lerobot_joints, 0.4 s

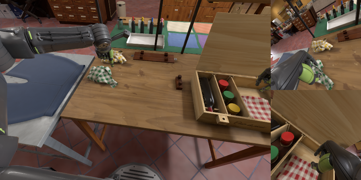R joints 88 72 -91 71 87 -51 3, 556 -530 102, -1 -1 -100, 100 -5 -1, 11, tips 15 29 124, 15 66 125, 7 44 74, -10 40 66, -21 39 59. L joints 103 39 -107 92 62 -73 92, 599 214 135, 4 -8 -100, -86 -51 0, 17, tips 15 -24 125, 15 -69 126, 6 -43 74, -10 -40 66, -21 -39 60. Torso joints 363. Base. Head 8 50. Camera 99 9 527, 63 9 -77, 14 -99 0
{"right_j1.pos": 87.5, "right_j2.pos": 71.8, "right_j3.pos": -90.6, "right_j4.pos": 71.3, "right_j5.pos": 87.4, "right_j6.pos": -50.6, "right_j7.pos": 3.5, "right_grip.pos": 12, "right_thumb_x.pos": 14.7, "right_thumb_y.pos": 28.6, "right_thumb_z.pos": 124.3, "right_index_x.pos": 15.3, "right_index_y.pos": 65.8, "right_index_z.pos": 125.3, "right_middle_x.pos": 6.5, "right_middle_y.pos": 43.5, "right_middle_z.pos": 74.3, "right_ring_x.pos": -9.9, "right_ring_y.pos": 40.1, "right_ring_z.pos": 65.8, "right_little_x.pos": -21.1, "right_little_y.pos": 39.2, "right_little_z.pos": 59.3, "left_j1.pos": 103.1, "left_j2.pos": 39.0, "left_j3.pos": -107.4, "left_j4.pos": 92.4, "left_j5.pos": 62.3, "left_j6.pos": -73.0, "left_j7.pos": 92.1, "left_grip.pos": 18, "left_thumb_x.pos": 14.9, "left_thumb_y.pos": -24.1, "left_thumb_z.pos": 124.6, "left_index_x.pos": 15.4, "left_index_y.pos": -68.7, "left_index_z.pos": 125.8, "left_middle_x.pos": 6.1, "left_middle_y.pos": -43.4, "left_middle_z.pos": 74.3, "left_ring_x.pos": -9.8, "left_ring_y.pos": -40.0, "left_ring_z.pos": 66.2, "left_little_x.pos": -20.9, "left_little_y.pos": -39.4, "left_little_z.pos": 59.7, "t1.pos": 363.0, "forward.pos": 0.0, "left.pos": 0.0, "turn_left.pos": 0.0, "pan.pos": 8.1, "tilt.pos": 50.0}

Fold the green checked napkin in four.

{"right_j1.pos": 90.9, "right_j2.pos": 75.0, "right_j3.pos": -88.2, "right_j4.pos": 77.5, "right_j5.pos": 85.0, "right_j6.pos": -54.9, "right_j7.pos": 6.8, "right_grip.pos": 11, "right_thumb_x.pos": 14.6, "right_thumb_y.pos": 28.1, "right_thumb_z.pos": 124.5, "right_index_x.pos": 15.4, "right_index_y.pos": 65.8, "right_index_z.pos": 124.9, "right_middle_x.pos": 6.6, "right_middle_y.pos": 43.4, "right_middle_z.pos": 73.8, "right_ring_x.pos": -9.9, "right_ring_y.pos": 40.1, "right_ring_z.pos": 65.8, "right_little_x.pos": -21.6, "right_little_y.pos": 39.3, "right_little_z.pos": 59.0, "left_j1.pos": 103.0, "left_j2.pos": 39.0, "left_j3.pos": -107.4, "left_j4.pos": 92.4, "left_j5.pos": 62.3, "left_j6.pos": -73.0, "left_j7.pos": 92.1, "left_grip.pos": 18, "left_thumb_x.pos": 15.1, "left_thumb_y.pos": -23.8, "left_thumb_z.pos": 124.6, "left_index_x.pos": 15.3, "left_index_y.pos": -68.9, "left_index_z.pos": 125.8, "left_middle_x.pos": 5.9, "left_middle_y.pos": -44.0, "left_middle_z.pos": 73.8, "left_ring_x.pos": -9.8, "left_ring_y.pos": -40.0, "left_ring_z.pos": 66.2, "left_little_x.pos": -21.5, "left_little_y.pos": -39.1, "left_little_z.pos": 59.0, "t1.pos": 363.0, "forward.pos": 0.0, "left.pos": 0.0, "turn_left.pos": 0.0, "pan.pos": 8.1, "tilt.pos": 50.0}
